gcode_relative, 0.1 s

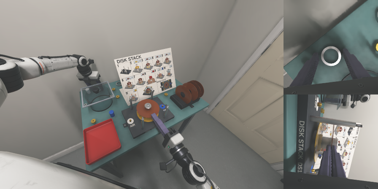R 427 27 935, 74 67 1, -1 0 100, 1. L 597 496 876, 19 4 -98, 22 -98 0, 65. Base. Head 15 45. Camera 149 20 1367, 69 18 -71, 25 -97 0

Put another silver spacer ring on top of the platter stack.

T1 G91 G1 X0.1 Y-0.2 Z-4.8 A0.0 B0.0 C0.0 S8.0
T2 G91 G1 X0.0 Y0.0 Z0.0 A0.0 B0.0 C0.0 S41.3
